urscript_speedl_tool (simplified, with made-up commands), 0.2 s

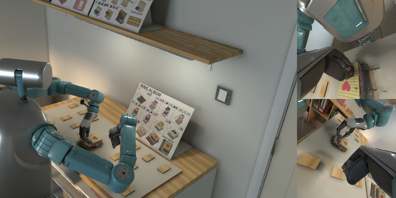R -102 913 1279, 0 100 0, -50 0 87, 0, tips 21 44 80, 17 48 125, 6 43 74. L -266 935 1384, -1 100 0, 26 0 97, 20, tips 15 -28 125, 24 -63 126, 7 -64 125. Base. Camera 1005, 3 44 90, 100 -8 0

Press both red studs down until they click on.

right: speedl(in_tool([0.000, 0.000, 0.000, 0.00, 0.00, 0.00]), a=5)
right: rq_move(255)
right: set_thumb([0.000, 0.000, 0.000])
right: set_index([0.000, 0.000, 0.000])
right: set_middle([0.000, 0.000, 0.000])
left: speedl(in_tool([0.000, 0.000, 0.000, 0.00, 0.00, 0.00]), a=5)
left: rq_move(192)
left: set_thumb([0.000, -0.005, 0.000])
left: set_index([0.000, 0.000, 0.000])
left: set_middle([0.000, 0.000, 0.000])
set_base([0.000, 0.000, 0.00])
